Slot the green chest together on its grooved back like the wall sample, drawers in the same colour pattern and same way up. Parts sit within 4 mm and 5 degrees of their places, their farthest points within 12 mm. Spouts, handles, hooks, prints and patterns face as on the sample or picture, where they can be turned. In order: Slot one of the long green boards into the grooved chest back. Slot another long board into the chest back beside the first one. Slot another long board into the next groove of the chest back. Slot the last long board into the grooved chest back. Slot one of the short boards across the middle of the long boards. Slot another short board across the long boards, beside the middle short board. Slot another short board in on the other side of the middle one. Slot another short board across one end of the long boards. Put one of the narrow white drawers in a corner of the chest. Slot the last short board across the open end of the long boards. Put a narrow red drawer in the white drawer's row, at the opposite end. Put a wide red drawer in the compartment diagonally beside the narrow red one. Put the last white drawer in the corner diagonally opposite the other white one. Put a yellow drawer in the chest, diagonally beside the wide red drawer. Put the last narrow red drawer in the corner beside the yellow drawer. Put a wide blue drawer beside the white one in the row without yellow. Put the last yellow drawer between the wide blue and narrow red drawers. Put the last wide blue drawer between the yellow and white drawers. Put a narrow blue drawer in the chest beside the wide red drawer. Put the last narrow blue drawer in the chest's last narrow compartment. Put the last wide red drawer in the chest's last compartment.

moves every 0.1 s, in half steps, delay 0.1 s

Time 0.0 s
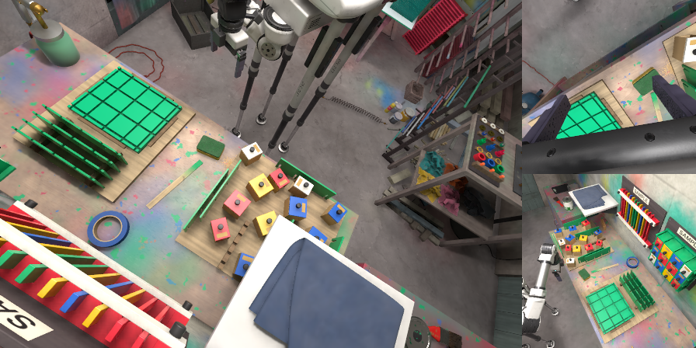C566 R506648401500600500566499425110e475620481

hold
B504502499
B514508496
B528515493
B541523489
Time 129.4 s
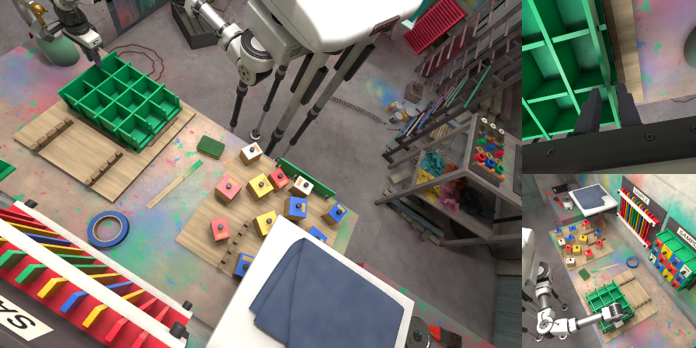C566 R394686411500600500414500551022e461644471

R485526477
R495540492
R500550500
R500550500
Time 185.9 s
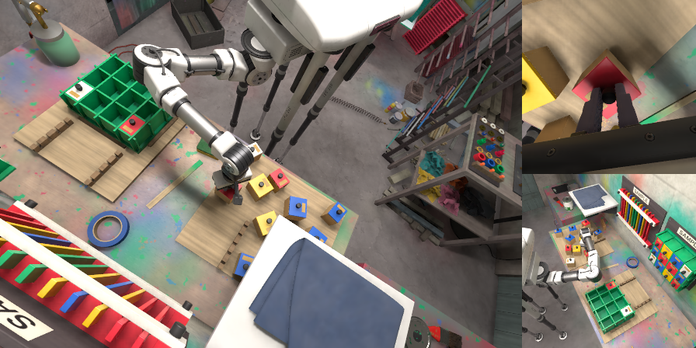C566 R518697313501600500408501460017e454640378

hold
R500488500
R500476500
R499462502
R495456504500504500500
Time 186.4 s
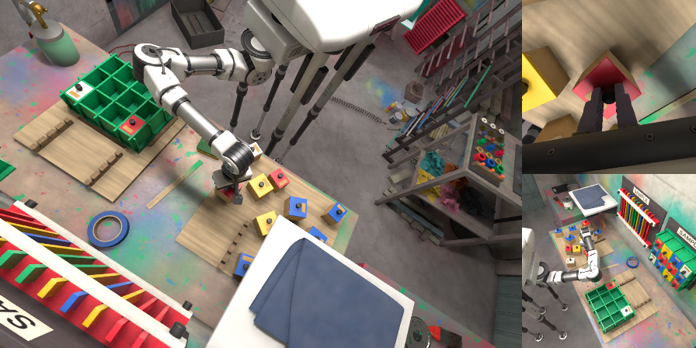C566 R518695313501600500408501460017e454639378

R483460513502516501500
R472468523500528500500
R463472532500538500500
R459472534500540500500
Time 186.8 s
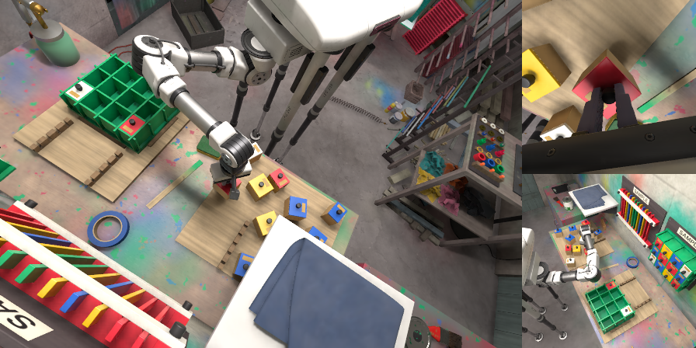C566 R515687316501600500405501469017e454635382

R457474533500542500500
R457476533500542500500
R456476535500542500500
R458474536500540500500
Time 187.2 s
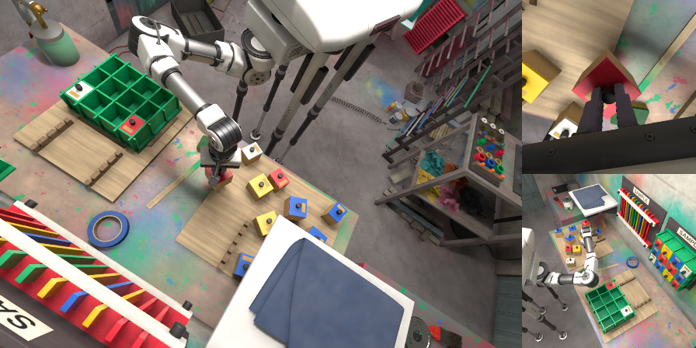C566 R507682322501600499400501498017e451631394

R459474534500540500500
R459476534502540501500
R457476533503542499500e497488552
R457476533500542500500e492508546
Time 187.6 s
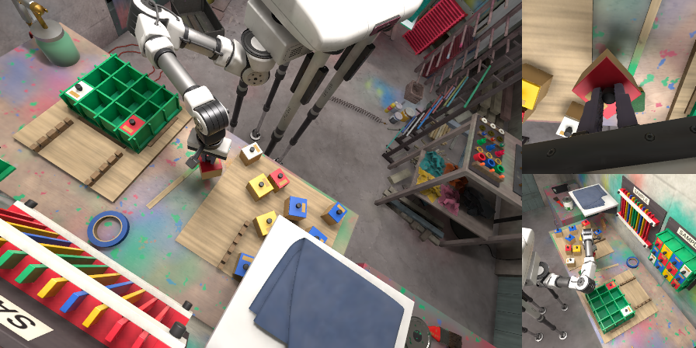C566 R498677329501600500403501526017e450627406

R457476533500542500500e487522541
R459478534500540500500e493512544
R459478534502540501500e501492549
R458478536502540501500e506484552
